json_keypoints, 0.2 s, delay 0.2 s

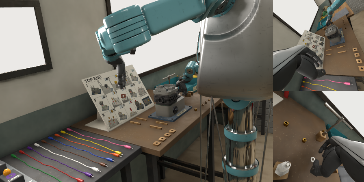R 480 -397 23, 0 0 -100, 87 -49 0, 15, tips 17 26 107, 18 68 108, 7 44 74. L 390 269 276, 0 0 -100, -57 82 0, 18, tips 15 -30 124, 21 -63 126, 4 -63 126. Base. Camera -250 957 498, 61 -74 -26, -79 -61 -10
{"right": {"points": [479.5, -397.7, 143.3, 464.5, -388.8, 23.2, 495.3, -406.2, 23.3], "thumb": [16.7, 25.7, 106.6], "index": [17.5, 68.2, 107.7], "middle": [6.5, 43.9, 74.4]}, "left": {"points": [390.5, 268.9, 395.5, 379.5, 284.7, 275.5, 401.3, 253.4, 275.5], "thumb": [15.0, -30.0, 124.2], "index": [20.8, -62.9, 125.7], "middle": [3.7, -63.5, 125.5]}, "base": [0.0, 0.0, 0.000]}

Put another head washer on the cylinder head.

{"right": {"points": [478.9, -396.9, 125.7, 463.9, -388.1, 5.7, 494.7, -405.5, 5.8], "thumb": [16.7, 25.6, 106.6], "middle": [6.5, 44.0, 74.3]}, "left": {"points": [390.5, 268.9, 395.5, 379.4, 284.9, 275.5, 401.4, 253.2, 275.4], "thumb": [15.0, -30.1, 124.2], "index": [20.8, -63.1, 125.7], "middle": [3.7, -64.4, 125.6]}, "base": [0.0, 0.1, 0.000]}
